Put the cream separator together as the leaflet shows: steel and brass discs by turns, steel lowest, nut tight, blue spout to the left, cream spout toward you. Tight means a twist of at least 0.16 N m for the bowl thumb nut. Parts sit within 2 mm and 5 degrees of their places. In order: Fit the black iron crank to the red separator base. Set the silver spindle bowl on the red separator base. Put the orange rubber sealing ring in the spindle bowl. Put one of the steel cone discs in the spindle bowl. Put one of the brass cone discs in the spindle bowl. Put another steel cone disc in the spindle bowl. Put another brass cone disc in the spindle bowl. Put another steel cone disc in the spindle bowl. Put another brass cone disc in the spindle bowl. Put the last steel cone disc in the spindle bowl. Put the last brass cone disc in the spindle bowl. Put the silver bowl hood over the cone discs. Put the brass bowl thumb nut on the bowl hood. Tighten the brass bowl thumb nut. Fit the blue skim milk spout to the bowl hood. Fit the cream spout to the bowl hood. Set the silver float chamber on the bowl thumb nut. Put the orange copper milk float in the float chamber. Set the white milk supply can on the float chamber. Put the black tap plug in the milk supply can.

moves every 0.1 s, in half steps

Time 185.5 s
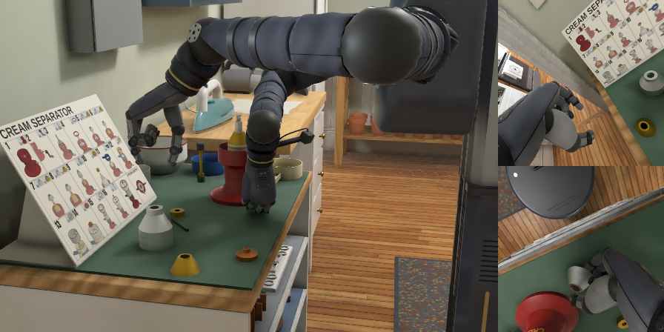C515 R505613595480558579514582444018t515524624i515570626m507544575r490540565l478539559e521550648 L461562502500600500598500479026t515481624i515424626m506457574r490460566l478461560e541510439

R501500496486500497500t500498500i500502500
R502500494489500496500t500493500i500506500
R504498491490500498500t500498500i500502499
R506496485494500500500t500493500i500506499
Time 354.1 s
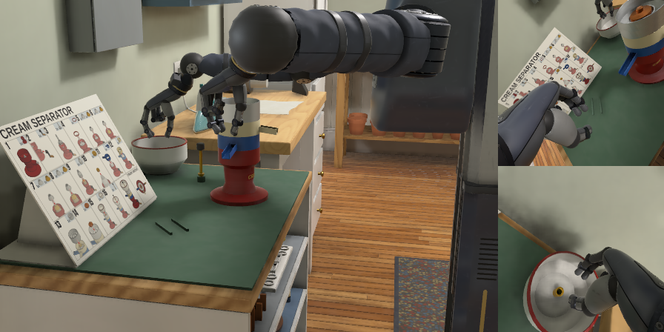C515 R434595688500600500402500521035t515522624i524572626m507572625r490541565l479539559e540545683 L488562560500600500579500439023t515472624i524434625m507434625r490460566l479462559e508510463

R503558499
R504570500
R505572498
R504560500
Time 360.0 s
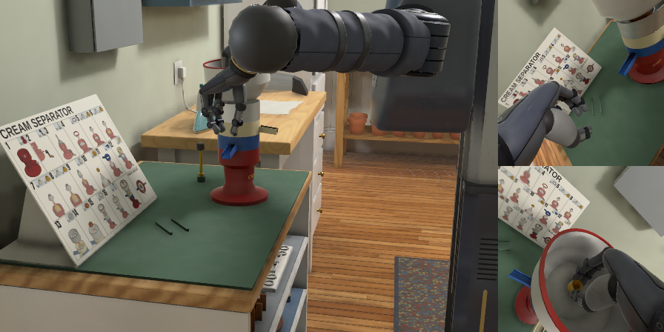C515 R493551629500600501402500522012t515531624i524559626m506557625r490543556l478542551e548529693 L488562560500600500579500439023t515472624i524434625m507434625r490460566l479462559e508510463

R504498500
hold
hold
Ri496482492m500495498
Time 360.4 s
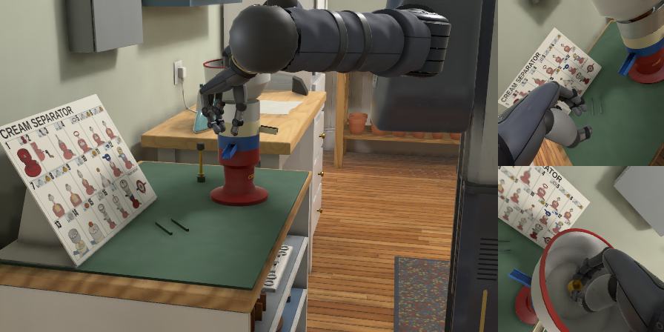C515 R493550629500600501402500522012t515531624i524559626m506557625r490543556l478542551e548529694 L489562560500600500579500439023t515472624i524434625m507434625r490460566l479462559e508510463

hold
R504498500
hold
hold
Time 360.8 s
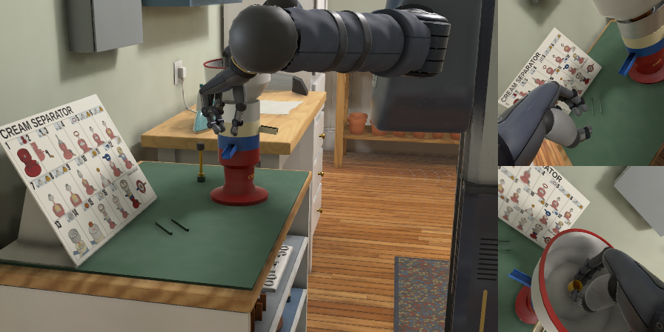C515 R493550629500600501402500522012t516531624i522560626m506557625r490543556l478542551e548529694 L488562560500600500579500439023t515472624i524434625m507434625r490460566l479462559e508510463

R504498501499498504500m500497499
R505500504495498507500
R504504506495500509500
R505508504495500509500
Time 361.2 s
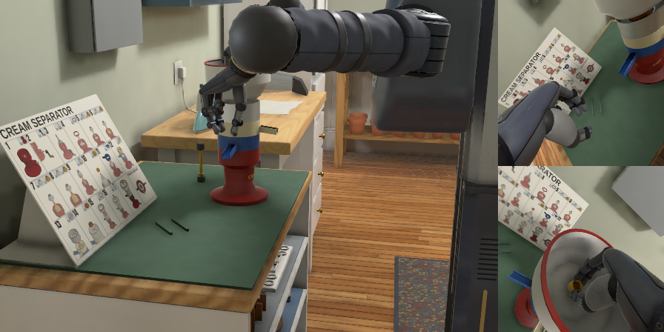C515 R493551629496600498402497521012t516531624i521560626m506557625r490543556l478542551e551530695 L488562560500600500579500439023t515472624i524434625m507434625r490460566l479462559e508510463

hold
Rt502521493
hold
hold
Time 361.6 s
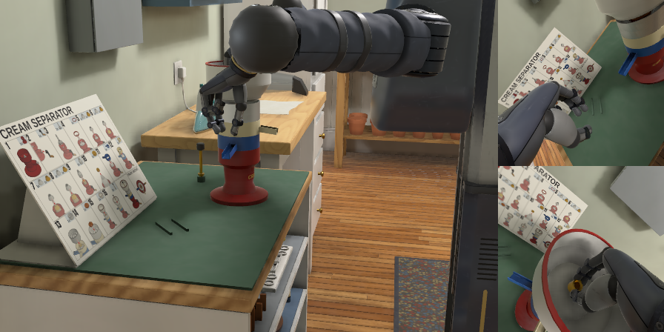C515 R493552629494600497402495521012t515531624i521560626m506557625r490543556l478542551e552531696 L488562560500600500579500439023t515472624i524434625m507434625r490460566l479462559e508510463

R504502501502500501500
R504506501504500501500
R504510500504500501500
R503512499
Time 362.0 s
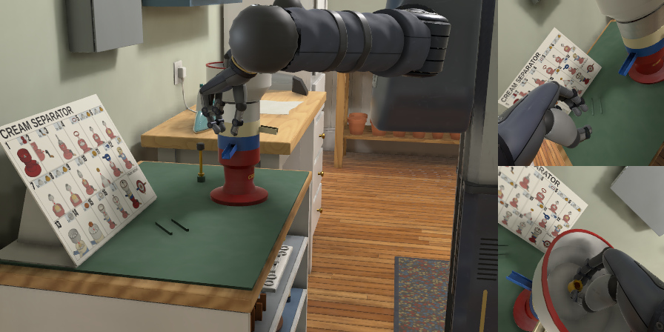C515 R493553629494600499402494521013t515531624i521559626m506557625r490543556l478542551e552532696 L489562560500600500579500439023t515472624i524434625m507434625r490460566l479462559e508510463

R503508499
hold
hold
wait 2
R504502501t501511497i500491497m500498499
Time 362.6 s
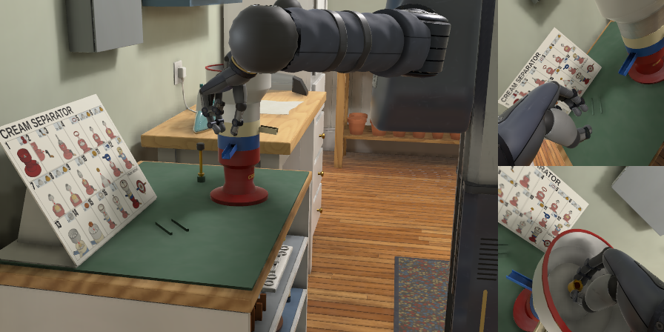C515 R493554629494600499402494521013t515531624i521559626m506557625r490543556l478542551e552532696 L489562560500600500579500439023t515472624i524434625m507434625r490460566l479462559e508510463

Rt500501500i500499500m500499500
Rt500498500i500502500m500502500
Rt500497500i499503500m500503500
Rt500496500i499503500m500504500
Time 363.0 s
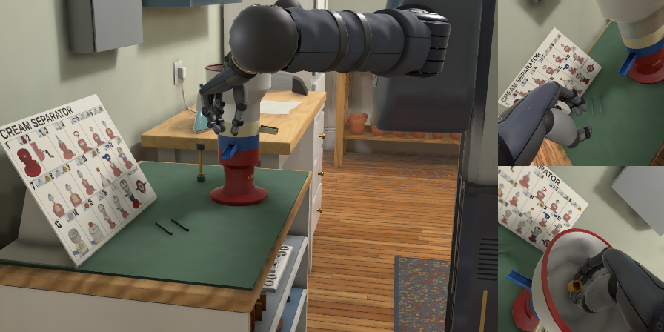C515 R493554630493600499402494521018t515528624i522562626m506559625r490543556l478542551e553532696 L489562560500600500579500439023t515472624i524434625m507434625r490460566l479462559e508510463

R503502499t500493500i499508500m500510500r500499502l500499501
Ri501509499m500511500r500497503l500499503
Rt500496500i502507499m500509500r500498506l500499503
Rt500499500r500499504l501498506
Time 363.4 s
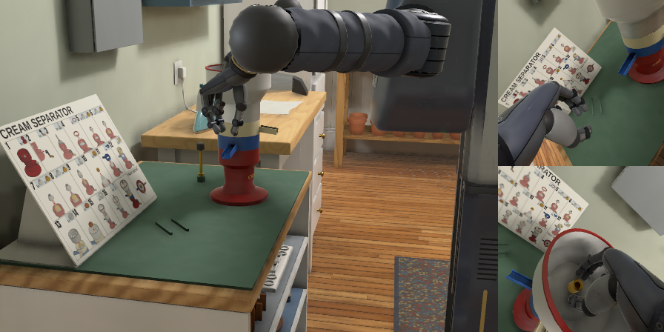C515 R493554629493600499402494521033t515522624i522570625m506570625r490540559l478541553e552532696 L489562560500600500579500439023t515472624i524434625m507434625r490460566l479462559e508510463

Rr500500503
Ri501500500r500501504l500500503
Rl500500502
Rr500500502l500500502
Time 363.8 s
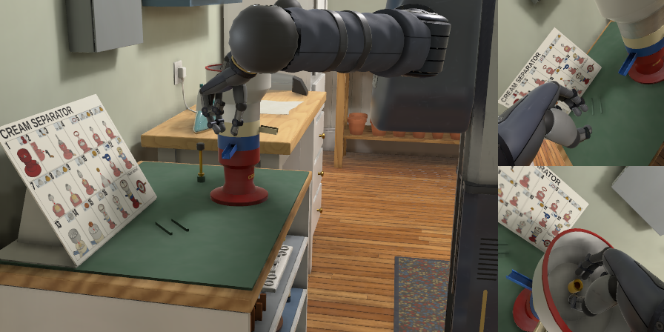C515 R493554629493600499402494521034t515522624i524571625m506571625r490541565l478539559e552532696 L489562560500600500579500439023t515472624i524434625m507434625r490460566l479462559e508510463

Rr500500502
Rr500499501
R502494501
R502482501
R503460499
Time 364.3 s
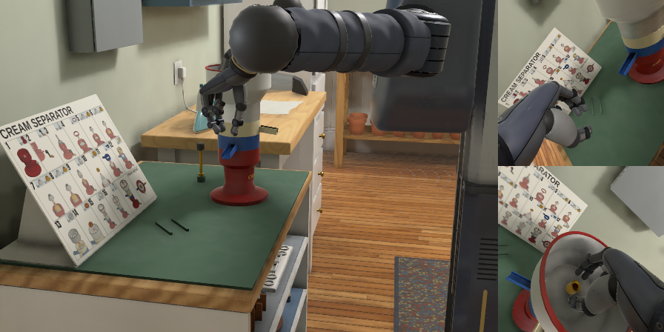C515 R493552629493600499402494521034t515522624i524571625m506571625r490540566l478539560e552531696 L489562560500600500579500439023t515472624i524434625m507434625r490460566l479462559e508510463

R504436500
R499418504500498500500t500498500i500503500m500503500
R494410510500492500500e489446500
R484424524500482500500e514446514
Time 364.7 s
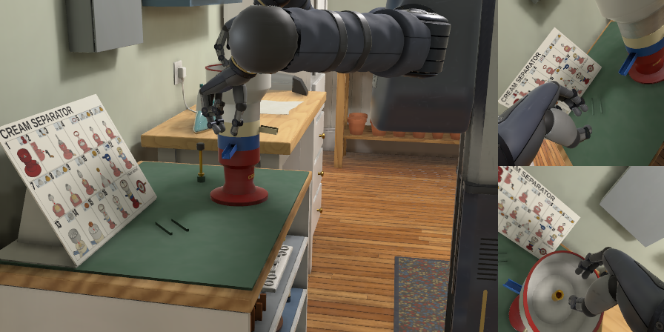C515 R492536630493600499402494518038t515521624i524573625m506573625r490540566l478539560e549523695 L488562560500600500579500439023t515472624i524434625m507434625r490460566l479462559e508510463

R472456539501472498500e531472520
R465482547501466498500e531504519
R464494550499464497500e524514511
R462502550501464498500e513522505
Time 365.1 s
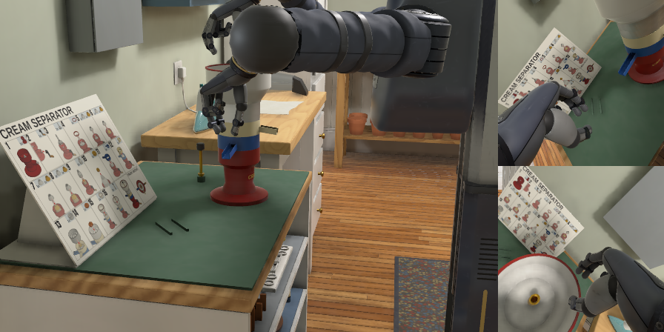C515 R484529641496600498400496492039t515520624i524574625m506574625r490540566l478539560e556520699 L489562560500600500579500439023t515472624i524434625m507434625r490460566l479462559e508510463

R462508548501464498500e509522504
R463528546501464498500e504528500
R466554545501464498500e506530500
R472578540502468501500
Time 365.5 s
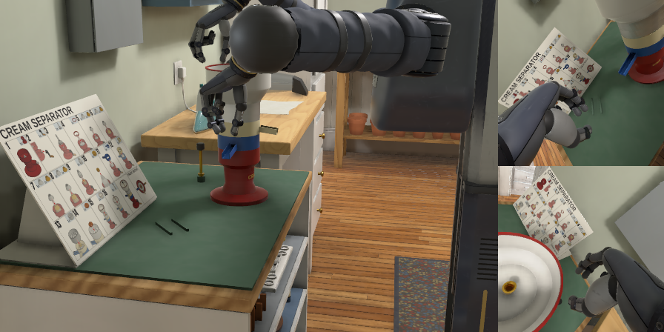C515 R475537650499600498406498466039t515520624i524574625m506574625r490540566l478539560e559525700 L489562560500600500579500439023t515472624i524434625m507434625r490460566l479462559e508510463

R476594534502474501500
R480600529502478501500
R481602527502480501500
R482604525500480500500
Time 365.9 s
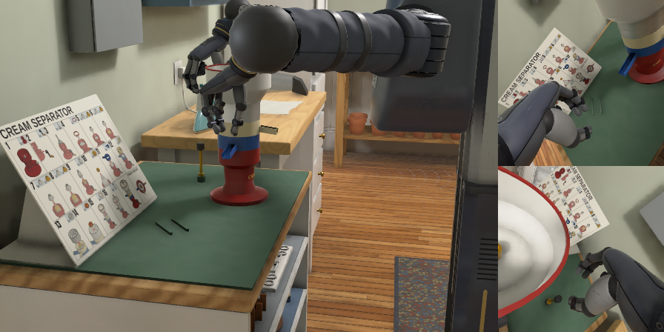C515 R470559657499600499413499450039t515520624i524574625m506574625r490540566l478539560e563532701 L489562560500600500579500439023t515472624i524434625m507434625r490460566l479462559e508510463

R482604523501482498500
R486600520502484501500
R489592517502486501500
R493574512500490500500
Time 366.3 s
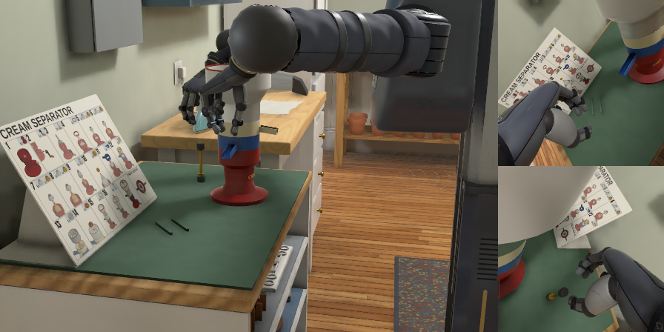C515 R467579661500600499420500441039t515520624i524574625m506574625r490540566l478539560e563540699 L488562560500600500579500439023t515472624i524434625m507434625r490460566l479462559e508510463

R497550507500494500500
R499526502
R502510501
hold
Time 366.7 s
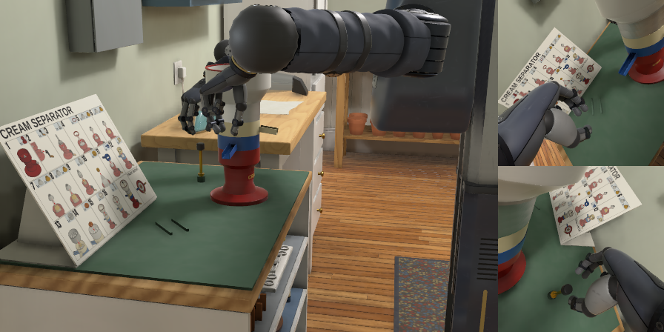C515 R466584662500600499421500439039t515520624i524574625m506574625r490540566l478539560e562543698 L489562560500600500579500439023t515472624i524434625m507434625r490460566l479462559e508510463

hold
hold
R502512501
R504526500
R504540500502498501500e490510492
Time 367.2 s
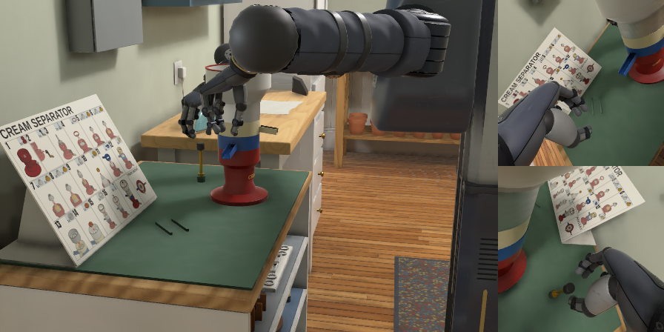C515 R466588662500600500421500439039t515520624i524574625m506574625r490540566l478539560e563544698 L489562560500600500579500439023t515472624i524434625m507434625r490460566l479462559e508510463

R504546501
R502540501
R503528499
R503514499
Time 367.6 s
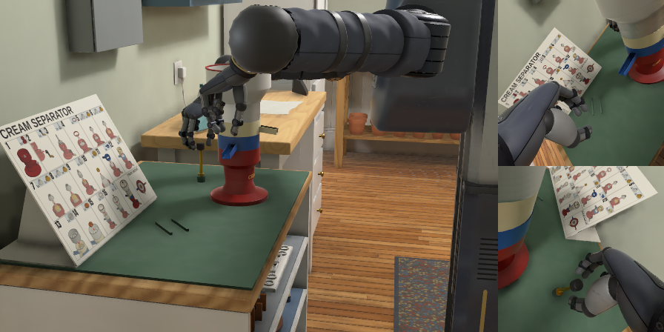C515 R466595662500600500421500438039t515520624i524574625m506574625r490540566l478539560e563545697 L489562560500600500579500439023t515472624i524434625m507434625r490460566l479462559e508510463

R504506500
hold
Rt500505500i500496500m500496500
Rt500513500i500488500m500488500
Rm500488500
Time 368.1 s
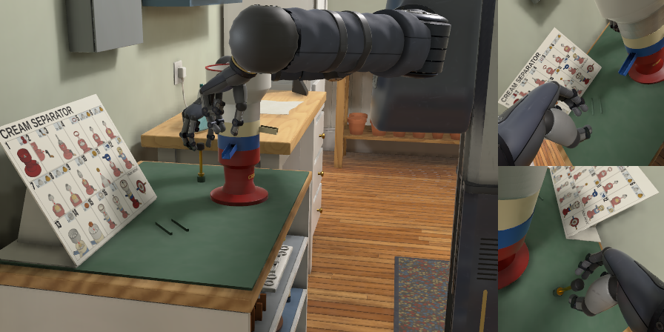C515 R466595662500600500421500438035t515522624i524572625m506572625r490540566l478539560e563546697 L489562560500600500579500439023t515472624i524434625m507434625r490460566l479462559e508510463

Rt500507500m500492500
Rt501504499m500498499
Rt501509497i499497499m500497498r500501498l501500498
Rt502514495i499495498m500494497r500500497
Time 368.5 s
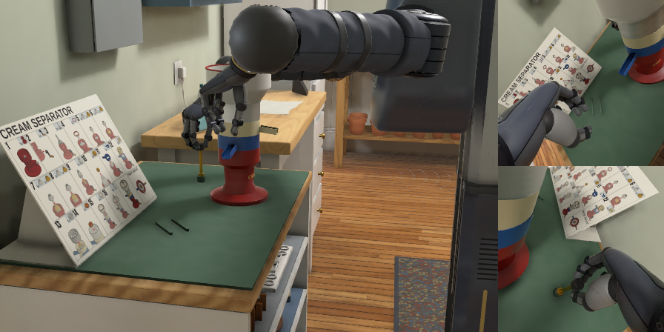C515 R466595662500600500421500438016t515532624i524563625m506563625r490540565l478539559e563546697 L489562560500600500579500439023t515472624i524434625m507434625r490460566l479462559e508510463

Rt501512496i499494498l501501497
Rt501511497i499493498m500493498r500500497
Rr500500497l501500498
Rl500500498
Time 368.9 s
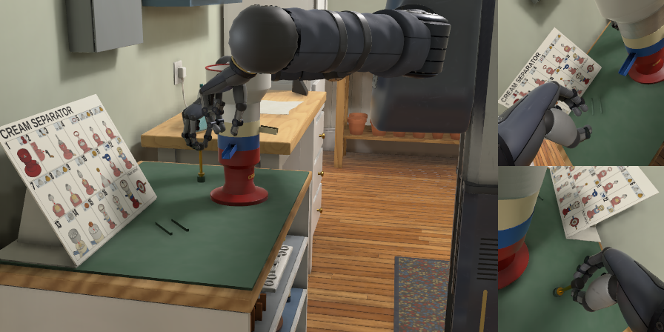C515 R466595662500600500421500438014t515533624i524563625m507562625r490540562l479540556e563546697 L489562560500600500579500439023t515472624i524434625m507434625r490460566l479462559e508510463

Rt501512496r500500497l500500498
hold
R503498499m499495498r500501497l500501498
R503488499
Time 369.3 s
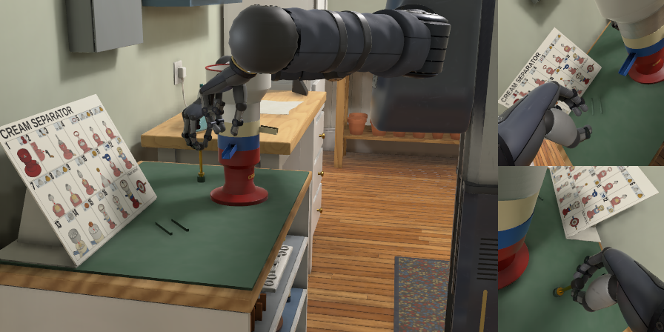C515 R466595662500600500421500438014t515533624i524563625m506562625r490541558l479540553e563546697 L489562560500600500579500439023t515472624i524434625m507434625r490460566l479462559e508510463

R502474501
R504456500r499501498l500501498
R505438498499502502500
R509420493
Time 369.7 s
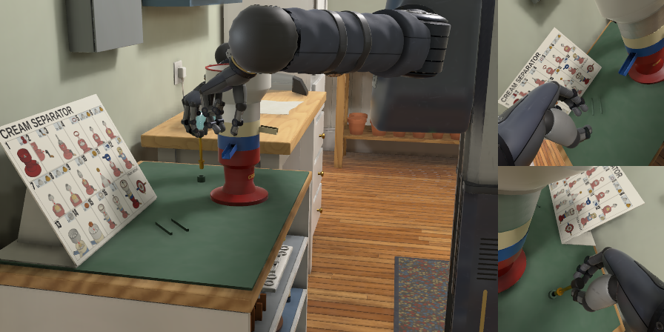C515 R467584662499600500421500439014t515533624i524563625m506562625r490542556l478542551e563543698 L489562560500600500579500439023t515472624i524434625m507434625r490460566l479462559e508510463

R513408488500504500500t500511497r500502499
R515400484500506500500
R515396484500506500500
R515394482501504498500e473462498
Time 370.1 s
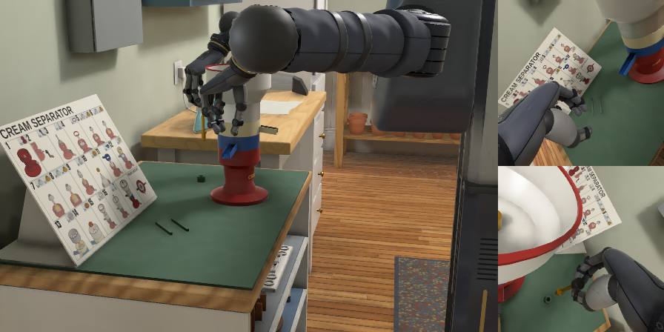C515 R469562658499600500419500442014t514533624i524563625m506562625r490543556l478542551e562536700 L489562560500600500579500439023t515472624i524434625m507434625r490460566l479462559e508510463

R517394483498504499500
R517394483500506500500
R517396483500506500500
R516396480500504500500
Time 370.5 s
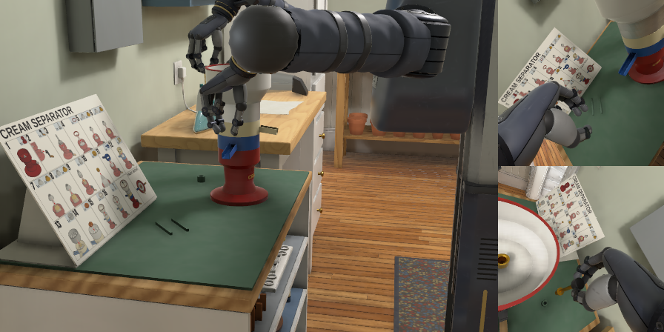C515 R472539654499600500416500445014t514533624i524563625m506562625r490543556l478542551e559528700 L489562560500600500579500439023t515472624i524434625m507434625r490460566l479462559e508510463

R516396480500504500500
R515394482500506500500
R518396481501506498500
R525400475500508500500e463446479 Le497502501
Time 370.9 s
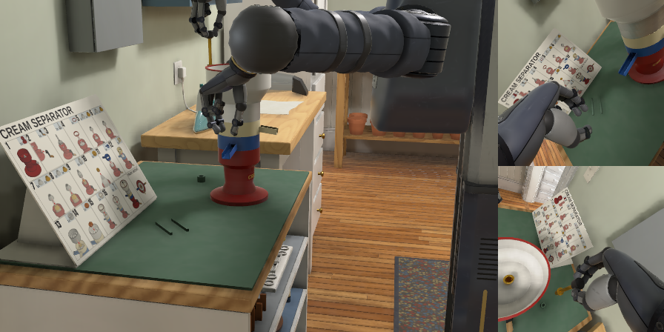C515 R476517650500600501414500449014t514533624i524563625m506562625r490543556l478542551e552518697 L488562560500600500579500439023t515472624i524434625m507434625r490460566l479462559e508510463

R533410464500510500500
R549438444500516500500
R562470427500522500500
R565498424500522500500
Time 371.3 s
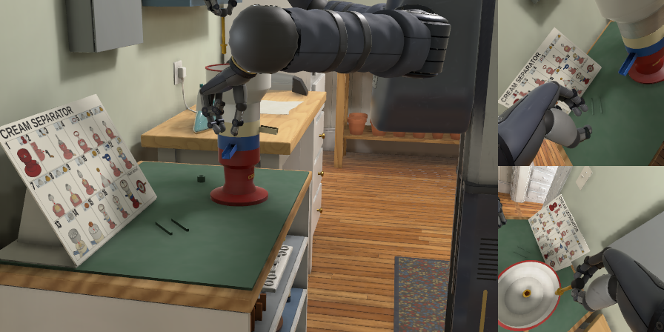C515 R484506640499600501409500459014t514533624i524563625m506562625r490543556l478542551e548509695 L489562560500600500579500439023t515472624i524434625m507434625r490460566l479462559e508510463

R559518431498520499500
R539540453498514499500
R522554476498508499500
R511564494
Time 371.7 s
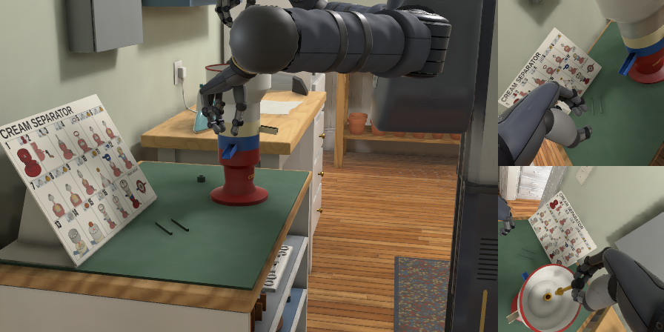C515 R493514629499600500405500469014t514533624i524563625m506562625r490543556l478542551e548511695 L489562560500600500579500439023t515472624i524434625m507434625r490460566l479462559e508510463

R504564500
R504552501
R504536500
R504518500
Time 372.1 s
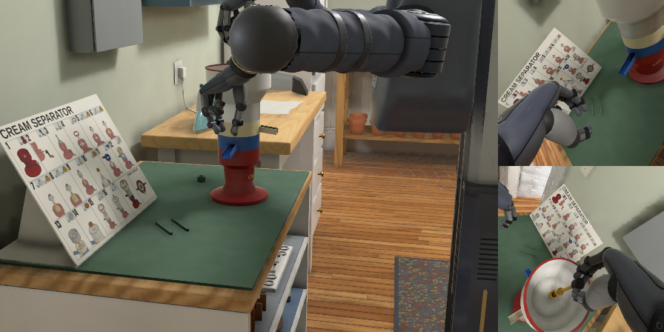C515 R493524629500600500405500469014t514533624i524563625m506562625r490543556l478542551e551517697 L489562560500600500579500439023t515472624i524434625m507434625r490460566l479462559e508510463

R503506499
hold
hold
R506510502499500502500
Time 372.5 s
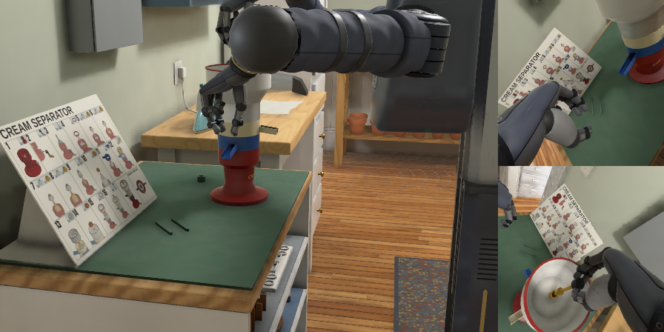C515 R493524629500600500405500469014t514533624i524563625m506562625r490543556l478542551e552517697 L489562560500600500579500439023t515472624i524434625m507434625r490460566l479462559e508510463

R508522501
R507530503499500502500
R504532501e510514506
R502528501
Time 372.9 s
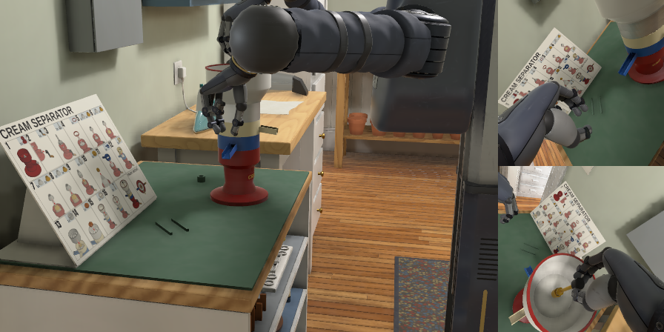C515 R494531629499600500405499469014t514533624i524563625m506562625r490543556l478542551e555519699 L489562560500600500579500439023t515472624i524434625m507434625r490460566l479462559e508510463

R503520499
R504512500
hold
hold
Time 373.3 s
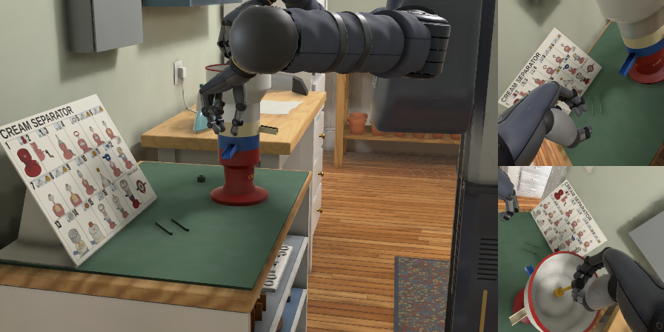C515 R494533629499600500405499469014t514533624i524563625m506562625r490543556l478542551e556520699 L489562560500600500579500439023t515472624i524434625m507434625r490460566l479462559e508510463

Rt501508497i499495498m500496498
Rt500503499i500498499m500499499
Rt500499500i500501500m500501500
Rt500498500i500503500m500502500
Rt500497500i500504500m500503500
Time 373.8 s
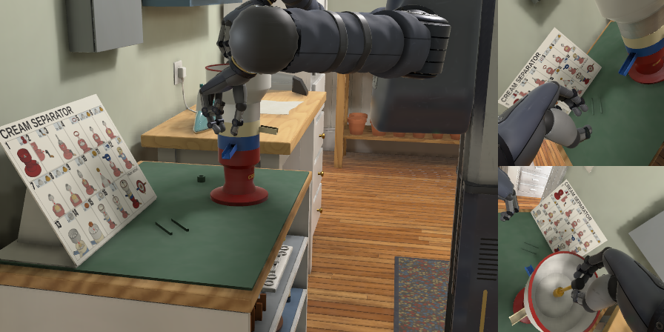C515 R494533629499600500405499469018t514531624i524565625m506563625r490543556l478542551e556520699 L489562560500600500579500439023t515472624i524434625m507434625r490460566l479462559e508510463

Rt500496500i500504500m500504500
Rt500492500i500507500m500508500r500498504l501498502
Rt501492500l501497503
Rr500498507l500499504
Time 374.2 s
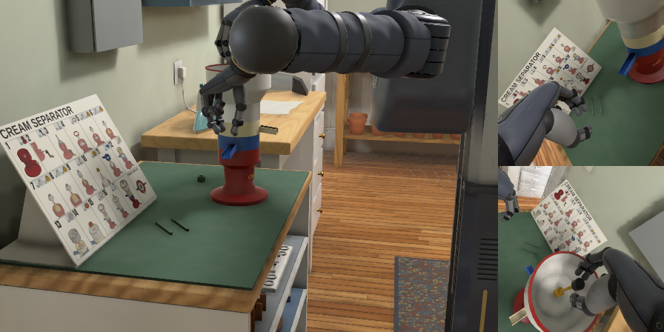C515 R494533629499600500405499469031t514524624i524571625m506570625r490542558l479540553e556520699 L489562560500600500579500439023t515472624i524434625m507434625r490460566l479462559e508510463

Rr500500504l500499503
Rm501501500r500500503l500500502
Rr500500502l500500502
Rt500500501r500500502
Rr500500502l501500502
Rr500500502l501500502
R502498501
